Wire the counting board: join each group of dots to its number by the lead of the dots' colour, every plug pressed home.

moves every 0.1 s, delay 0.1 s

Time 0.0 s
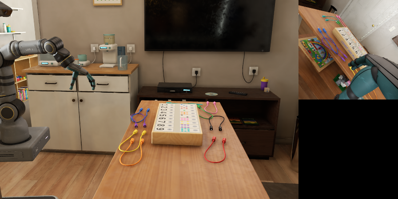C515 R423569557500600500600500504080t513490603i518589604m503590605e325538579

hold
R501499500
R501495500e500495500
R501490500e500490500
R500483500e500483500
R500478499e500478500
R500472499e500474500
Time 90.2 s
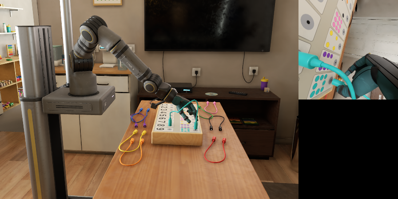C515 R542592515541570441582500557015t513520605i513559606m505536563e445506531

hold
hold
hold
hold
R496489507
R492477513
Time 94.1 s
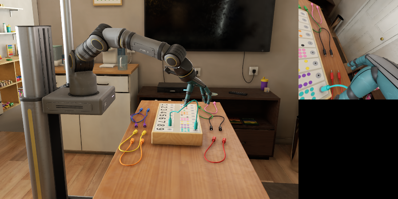C515 R545574510500600500591500541080t512490603i520587605m505589605e454513531

Rt500514501i500490500m500488500
Rt500512500i500493499m500488500
Rt500511500i500492499m500488500
Rt500512500i500489500m500488500
Rt500511500i500488500m500488500
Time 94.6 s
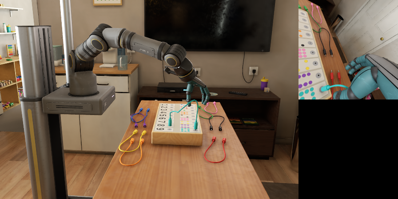C515 R545574510500600500591500541049t513509605i520572605m505570605e454513531

Rt500504500i500489500m500495500
Rt500503500i500495500m500495500
Rt500500499i500499500m500499500
Rt501507498i500498499m500495499
Rt500502500i500498500m500498500
Rt500505499i500496499m500497499
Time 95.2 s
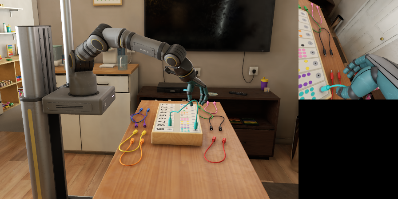C515 R545574510500600500591500541030t513518604i520561605m505561605e454513531

Rt500497501i500501501m500501501
Rt500499500i500501500
Rt500498501
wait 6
R500511500
R500524500
R500535500
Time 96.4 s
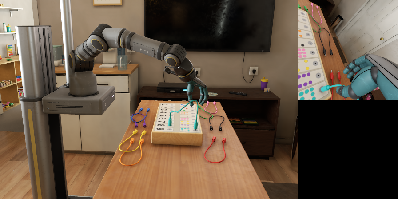C515 R545575510500600500591500541028t513519605i520560605m505560606e454513531

R500537500
R500535501
R500531501
R500525501
R500519500
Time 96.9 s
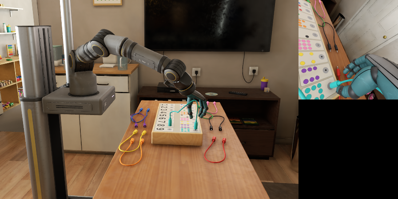C515 R545588510500600500591500541028t513519605i520560605m505560606e455519529

R500512500
hold
hold
hold
hold
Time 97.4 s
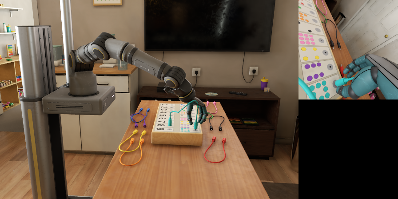C515 R545594510500600500591500541028t513519605i520560605m505560606e455522529

hold
R500502500
R500504499
R500505499
hold
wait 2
